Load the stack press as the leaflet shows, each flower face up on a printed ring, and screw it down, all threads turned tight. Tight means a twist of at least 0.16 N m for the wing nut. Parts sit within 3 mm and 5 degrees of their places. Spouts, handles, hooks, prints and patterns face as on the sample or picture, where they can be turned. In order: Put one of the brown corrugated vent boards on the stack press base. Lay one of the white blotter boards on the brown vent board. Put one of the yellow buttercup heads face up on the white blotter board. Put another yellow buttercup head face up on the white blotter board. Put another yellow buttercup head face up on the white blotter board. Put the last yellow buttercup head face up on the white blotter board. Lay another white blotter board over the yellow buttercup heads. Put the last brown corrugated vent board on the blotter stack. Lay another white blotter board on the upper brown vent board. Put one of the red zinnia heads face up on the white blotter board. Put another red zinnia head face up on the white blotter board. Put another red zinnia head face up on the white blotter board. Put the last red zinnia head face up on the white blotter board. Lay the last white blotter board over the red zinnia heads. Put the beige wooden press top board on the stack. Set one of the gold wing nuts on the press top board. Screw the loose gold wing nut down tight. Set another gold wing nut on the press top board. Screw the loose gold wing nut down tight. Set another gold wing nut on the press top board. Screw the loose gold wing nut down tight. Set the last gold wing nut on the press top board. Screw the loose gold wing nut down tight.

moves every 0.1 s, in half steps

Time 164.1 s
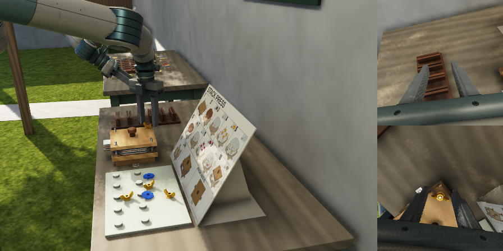C522 R457627569500600500584500446052e453527490 L444605622576564509511501401050e341524672

R488506479
hold
hold
hold
hold
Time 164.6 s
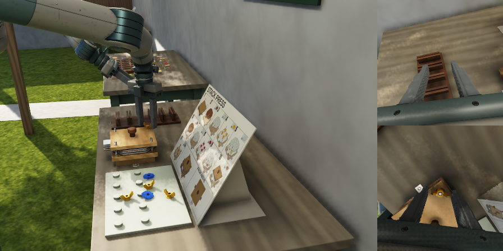C522 R456628567500600500584500446052e453528488 L444605623576564509511501401050e341524672

R496496498500500500493
hold
R498496497500500500493
hold
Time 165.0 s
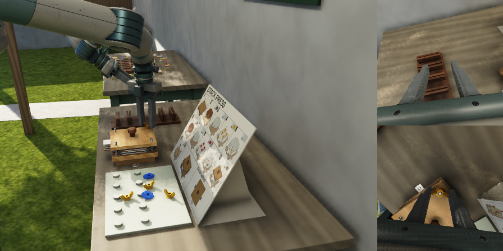C522 R456628567500600500584500446040e453528488 L444605622576564509511501401050e341524673

R497498499500500500493
hold
R497498499500516500500
R497498499500546500500e498502504
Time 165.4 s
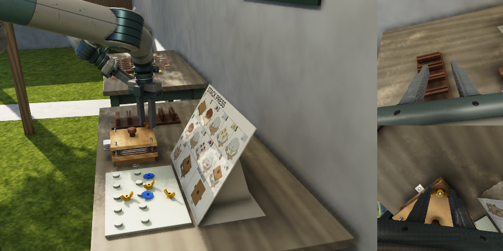C522 R456628567500600500581500442039e453528488 L444605622576564509511501401050e341524672

R497498499500572500500
R497498499500586500500
R497498499501590502500
R499498498503592501500e497510499
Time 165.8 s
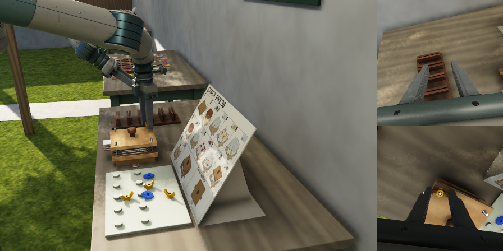C522 R456628567500600500544500410039e453529488 L444605622576564509511501401050e341524673

R499498498502594499500
R499498498500594500500
R496498498500576500504
R496498498500548500500
